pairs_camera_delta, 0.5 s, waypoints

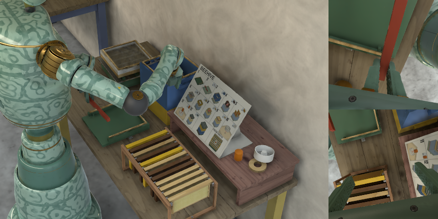R 1 -82 2189, -14 60 79, 86 -32 40, 110. L -352 -49 2476, -1 77 64, -82 36 -44, 13. Base. Camera 1664, 0 -77 -64

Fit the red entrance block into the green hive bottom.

R: position x=+0 y=+0 z=+0 | L: position x=+6 y=+25 z=-4 rotation rx=+0.0 ry=+3.0 rz=+1.9 grip=-13 | base forward=+0 left=+0 turn_left=+0.0
